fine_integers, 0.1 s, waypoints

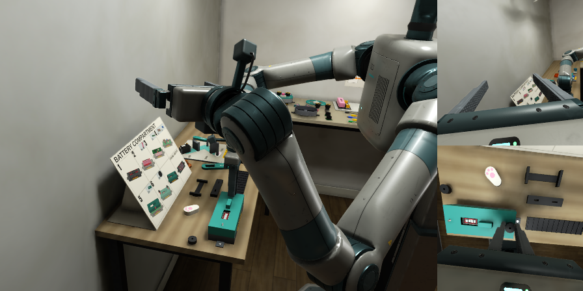R 522 -35 927, 0 0 -100, -19 -98 0, 27. L 641 348 1397, 56 -83 -7, -83 -55 -13, 128. Camera 519 934 1556, 6 -90 -42, -100 -8 4
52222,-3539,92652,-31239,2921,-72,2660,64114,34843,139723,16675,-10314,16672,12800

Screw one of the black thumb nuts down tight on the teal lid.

52054,-3638,92672,-27407,15341,-30,0,64094,34787,139741,16679,-10324,16683,12800
